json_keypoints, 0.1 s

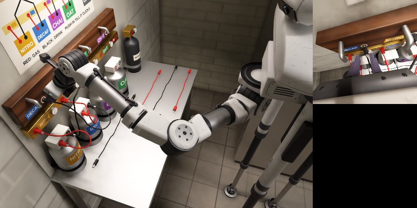R 906 245 425, 64 1 -77, -1 -100 -1, 28. Base. Camera 357 671 987, 25 -64 -73, -95 -32 -4
{"arm": {"points": [828.9, 244.2, 516.8, 906.3, 268.7, 425.3, 906.0, 221.1, 424.7]}, "base": [0.0, 0.0, 0.000]}

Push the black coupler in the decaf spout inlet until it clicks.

{"arm": {"points": [839.6, 243.7, 502.7, 917.1, 268.2, 411.3, 916.8, 220.6, 410.7]}}
